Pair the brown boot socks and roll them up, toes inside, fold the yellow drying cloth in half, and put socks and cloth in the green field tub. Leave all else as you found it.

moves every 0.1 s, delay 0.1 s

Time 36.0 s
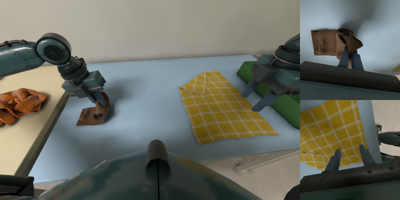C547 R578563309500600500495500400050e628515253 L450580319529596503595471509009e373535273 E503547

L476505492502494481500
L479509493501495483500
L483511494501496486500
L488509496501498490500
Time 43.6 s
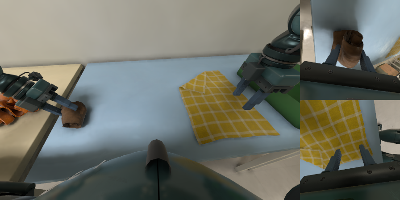C547 R570563311500600500496500400050e625511259 L425582312553585506584447510050e364537240 E503547

R490500502 L498497500499500503500
R487500502e493490509 L498496500499500504500
R483501503500499500500 L497495500499500506500
R478501505 L496494499499501509500
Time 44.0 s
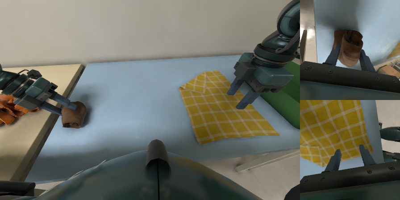C547 R566563311500600500496500400050e623509261 L424582312549587505586451511050e364537241 E503547

R471501506500499500500 L496492500500505510500
R466501507500499500500 L496490502500510509500
R460501508500498500500e472483528 L496488503500517508500
R455501510e467482530 L496488504500523508500
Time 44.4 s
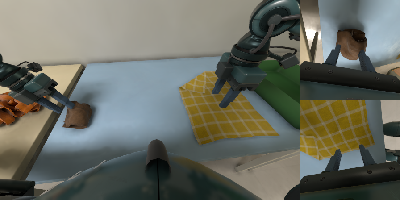C547 R550564314500600500499500400050e613502273 L422577313536593499593464498050e365536248 E503547

R452501510501498500500e463485531 L496488504501526507500
R452502510e461489530 L496488505502527506500
R451501511500498500500e459490528 L496490506502528506500
R451501511500498500500 L496491506503529507500
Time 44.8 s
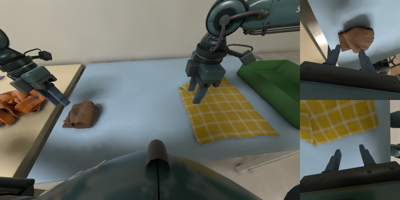C547 R530565318501600500502500400050e596496286 L420572315525596490588473461050e367536259 E503547

R451501511 L495493507504529506500
R451502510500498501500 L495493507505529506500
R451501510500498501500 L496494508505529505500e506493513
R451501511501498500500 L496494508505530505500e504493510
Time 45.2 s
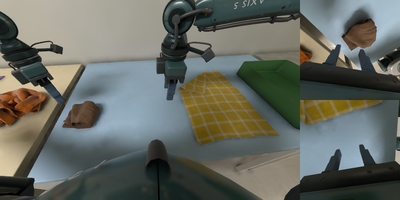C547 R509565322500600499504499400050e577496295 L419570318511599488566484426050e369534265 E503547

R450501511501498500500 L496494508506530504500
R449501511501498500500e450505511 L496494508507529503500
R451501511500498500500e452506507 L497495508507528502500
R455501510501498501500 L498495508506526502500
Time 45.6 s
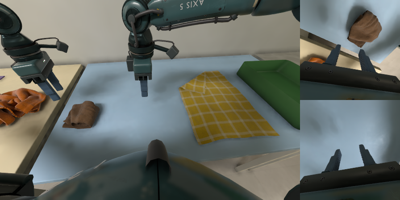C547 R487566327501600500507499400050e556498300 L417567321502600495530494405050e370533267 E503547

R466501507 L499496506504520502500
R478501505501499500500 L499497504503513502500
R489500503500499500500 L499499502502506501500
hold
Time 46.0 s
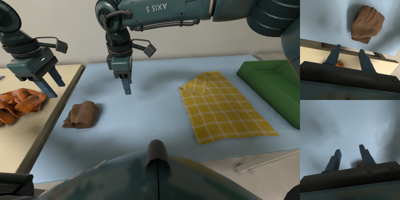C547 R477566329501600500509500400050e547501301 L417566323499600499509499400050e371533268 E503547

hold
hold
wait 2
B500498500
B500496500
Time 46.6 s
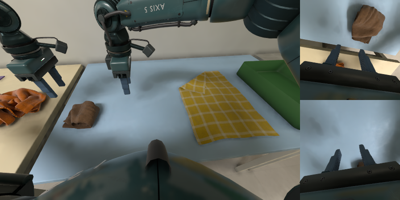C547 R477566329500600500509500400050e546501301 L417566323499600500509500400050e371533268 E503547

B501493500
B502491500
B503488501
B503485501
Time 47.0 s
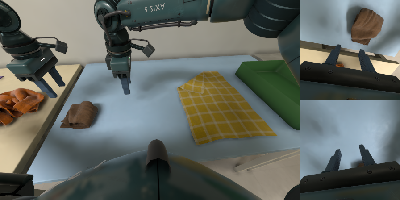C547 R477566329500600500509500400050e546501301 L417566323499600500509500400050e371533268 E503547

B504482501
B504479500
B504477501
B505475501
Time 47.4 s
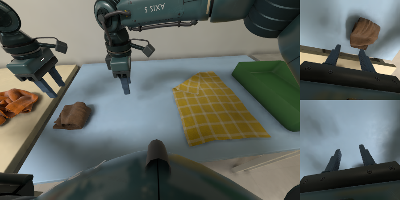C547 R477566329500600500509500400050e547501301 L417566323500600500509500400050e372533268 E503547

B506473501
B506470501
B506468501
B506467501
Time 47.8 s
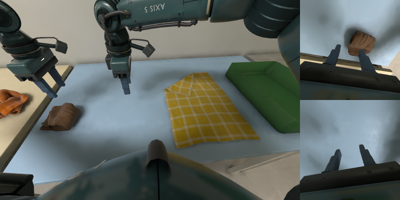C547 R477566329500600500509500400050e548501301 L417566323500600500509500400050e372533268 E503547

B507466501
L500500500 B507464501
B508462502
B508461502
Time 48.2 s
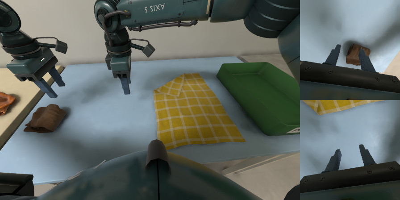C547 R477566329500600500509500400050e548501301 L417566323499600500509500400050e373533268 E503547

B508460501
B508460501
B508459501
B508459502
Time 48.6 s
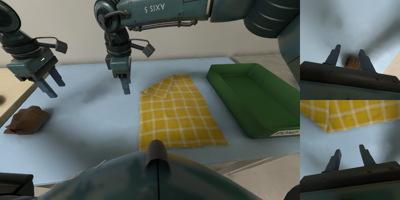C547 R477566329500600500509500400050e546501301 L417566323499600500509500400050e370533268 E503547

B508459502
B508459502
B508459501
B508459501
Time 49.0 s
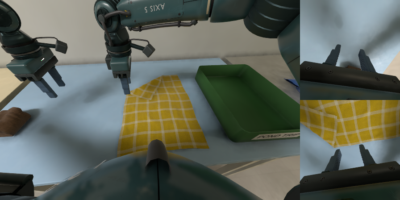C547 R477566329500600500509500400050e548501301 L417566323499600500509500400050e373533268 E503547

B508460501
B508461501
B508463501
B507464502
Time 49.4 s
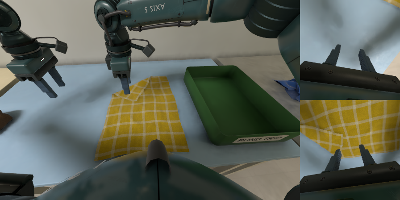C547 R477566329500600500509500400050e548501301 L417566323499600500509500400050e372533268 E503547

B507465502
B506466501
B506468501
B506471501
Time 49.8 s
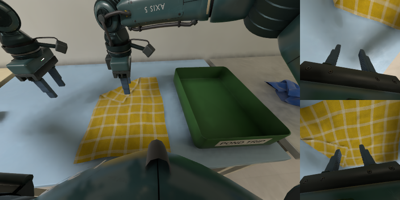C547 R477566329500600500509500400050e546501301 L417566323499600500509500400050e370533268 E503547

B506473501
B505475501
B504476501
B504479501
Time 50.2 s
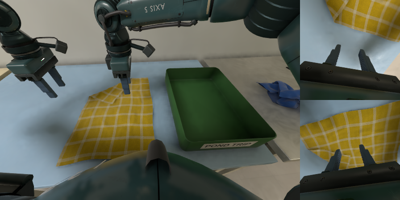C547 R477566329500600500509500400050e546501301 L417566323499600500509500400050e370533268 E503547

B504482500
B503485500
B503487500
B502490501
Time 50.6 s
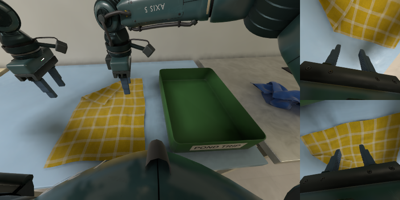C547 R477566329500600500509500400050e546501301 L417566323499600500509500400050e371533268 E503547

B501492501
hold
B501498500
hold
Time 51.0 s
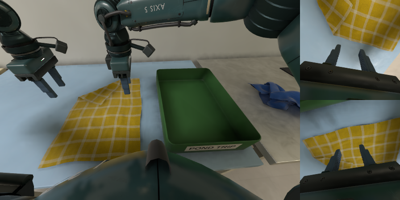C547 R477566329500600500509500400050e546501301 L416566323499600500509500400050e370533268 E503547

hold
hold
R500501500500500500490 L500501500500500500490
R502508499 L501508500
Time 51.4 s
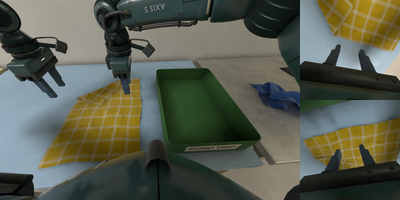C547 R477566329500600500509500400050e546501301 L417566323499600500509500400050e371533268 E503547

R504517498500501500500 L503516500500501500500
R507529497500502500500 L505529500500502500500
R509538496500502500500 L506539501500502500500
R509542495500502500500 L506543500500502499500
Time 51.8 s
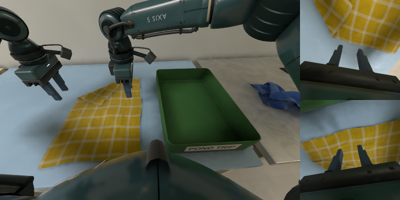C547 R478573328500600500508500400040e547503302 L418573323499600500508500400040e370534268 E503547

R509540496500502500500 L506540500501502499500
R507532497 L504532500
R504523499500501500500 L503522501500501500500
R501514500 L501513500
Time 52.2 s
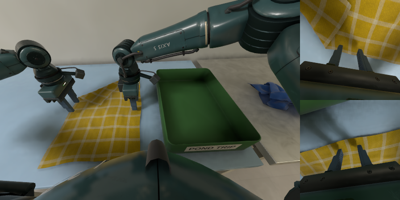C547 R482590326500600500505500400040e549510305 L420590324500600500505500400040e370539267 E503547

R500508499 L500508500
hold
hold
L500500500
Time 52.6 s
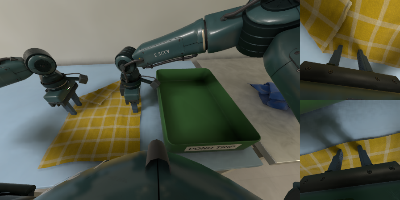C547 R482592327500600500504500400040e549511305 L420593324500600500504500400040e370539267 E503547

hold
hold
L500501500
L500503500
R500503499 L500504500
L500504500
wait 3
R499503500499500500490 L501504500500500500490
R499503500499500500490 L501504500500500500490
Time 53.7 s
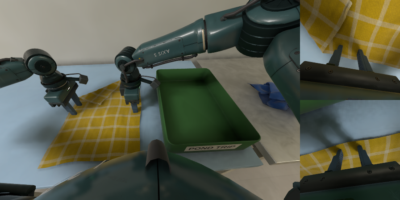C547 R482592327500600500504500400037e549511306 L420593324500600501505501400036e370539267 E503547

R498504499500500500490 L501505500499500500490
R499504499500500500490 L501505500499500500490
R499504500500500500490 L501505500499500499490
R499504500499500500490 L501506500500500499490
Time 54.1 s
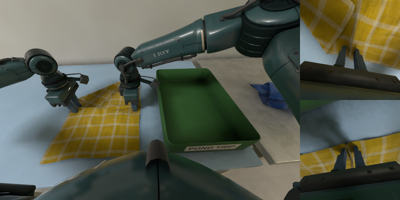C547 R481592327500600501504500400018e549511306 L421593324500600500505500400016e370539268 E503547

R499504500499500500491 L501506500500500500492
R500505500500500500495 L500506499499500500495
L500506500
hold
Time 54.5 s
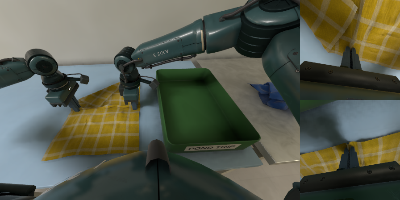C547 R481592327500600501504501400003e548511306 L421593324500600500505500400003e370540268 E503547

hold
R500497501499499502500 L500498500
R500487502499498505500 L500488499
R499469503499497509500 L500471498500498500500
R499454503499497511500 L500456496500496500495
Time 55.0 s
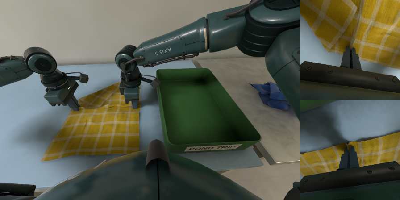C547 R481590327497600500505500400002e551510305 L421591323500600500505500400003e370539267 E503547

R499447505499496512500 L501448495500495500500
R498445506500494511500 L501445495500495500500
R498445508500493509500 L501445493500493500500
R498445509501492507500e507487493 L501446491499492500500e504483507
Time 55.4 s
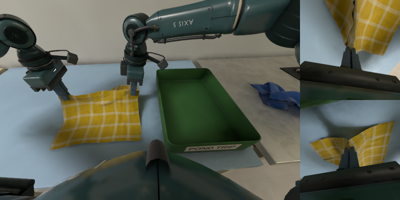C547 R481569329481598498511501401002e561505303 L421571322500600500511500401002e371535269 E503547

R498450509501492506500e503487493 L502451492499492500500
R499454509502492506500 L503455492500492500500e505478505
R501458510502491506500 L507458491500490500500e505471501
R504459512503489506500 L513459489500488499500e507465499
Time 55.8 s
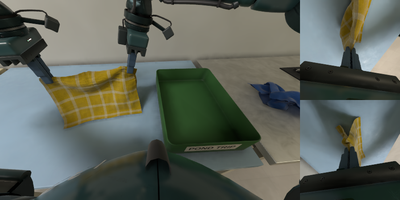C547 R480546333471596497524504403002e564500300 L422547318500600500524500403002e373524271 E503547

R508463515505486506500 L520463488500485499500e510465501
R512467518506484506500 L527468486500483498500e511470503
R514471519506484506500 L531471485499482498500e513471504
R514473519506483507500 L533473485499482498500e514472504
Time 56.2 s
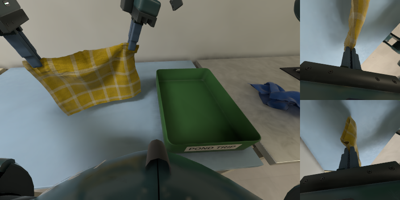C547 R484530339463593496543514411002e565499300 L432532312502600500545499411002e378510272 E503547

R515477517507483506500 L535477487499481497500e516474506
R516483516507483504500 L539483488499481497500e517477508
R516490515508483502500 L544489489499481496500e519478510
R516496515508482502500 L547495490499481496500e521479510
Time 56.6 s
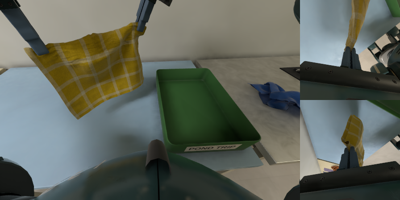C547 R491522346457590495562526425002e565500301 L447523307505600500567496426002e385500276 E503547

R517498514509483501500 L549498491498481496500e523479510
R517499513508483501500 L549499492498481495500e525480510
R517498513508483501500 L549498492498480495500
R517499513508483500500 L549498492499480495500
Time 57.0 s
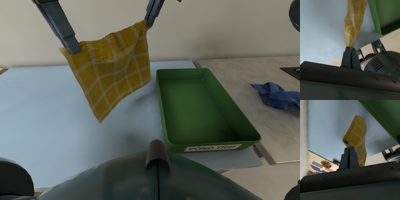C547 R497521352456590495575534444002e565502301 L465522303510599500583491444002e393493279 E503547

R517500512509483500500 L551499492498481495500
R517501511509483499500 L552500494498481495500
R518503510508483497500 L553502496497481494500
R519505507507483495500 L555504499497482493500
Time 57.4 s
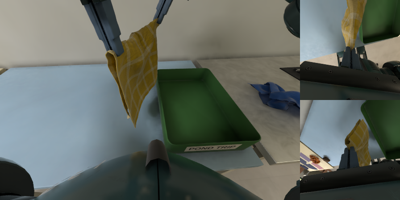C547 R505521357458591496587539472002e565503302 L489522300517599501595484473002e410483284 E503547

R519506505507483494500 L555505500497483492500e536488507
R519506505507484494500 L553506501497483492500e536489504
R515506504506486495500 L545505501498485494500e530491502
R510504503504490497500 L532504501498490495500e522495502
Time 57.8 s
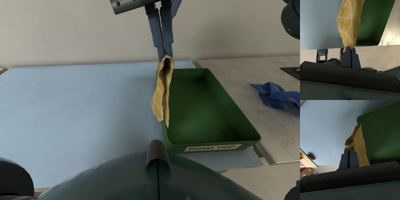C547 R512523359465594496594535494002e565503302 L509524300525597501597475495002e421480286 E503547

R506502501502495498500 L518501501499494497500e512497501
R503501501501498499500 L506500501
hold
hold
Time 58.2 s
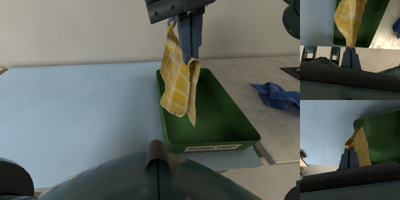C547 R515524360469595496595532505002e565503302 L519525300529596502596471505002e428478286 E503547

R499500500 L500500500
hold
hold
hold
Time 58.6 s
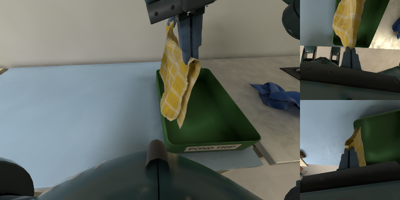C547 R515524360469595496595532505002e565504302 L519525300529596502595471505002e428478287 E503547

hold
hold
hold
hold
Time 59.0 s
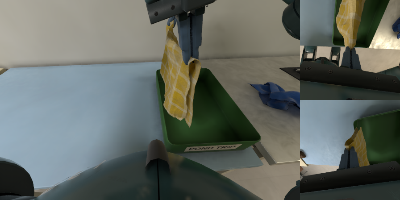C547 R515524360469595496595532505002e565504302 L519525300529596502595471505002e428478287 E503547

hold
hold
hold
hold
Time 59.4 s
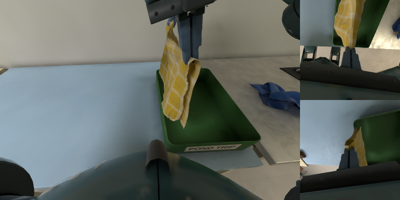C547 R515524360469595496595532505002e565504302 L519525300529596502595471505002e428478287 E503547

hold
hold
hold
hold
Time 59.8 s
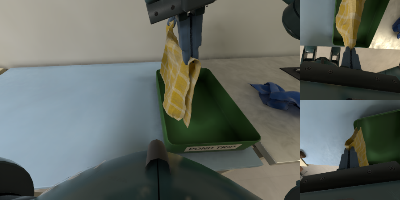C547 R515524360469595496595532505002e565504302 L519525300529596502595471505002e428478287 E503547

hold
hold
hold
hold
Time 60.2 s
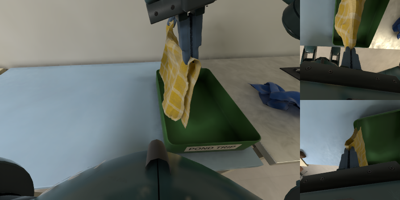C547 R515524360469595496595532505002e565504302 L519525300529596502595471505002e428478287 E503547

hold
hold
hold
R501505500500500498500 L501504500
R502511500501500496500 L502510500
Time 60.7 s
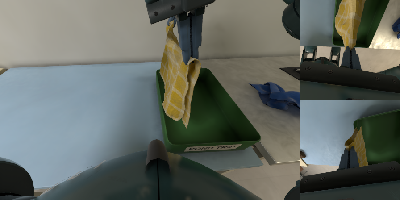C547 R515525360469595496595531505002e565504302 L519526300529596502595471505002e428478287 E503547

R504519500501500493500 L504519501
R507526500501500491500 L506526501
R510532500500500490500 L509532501
R513534501500500490500 L513534501e513504507
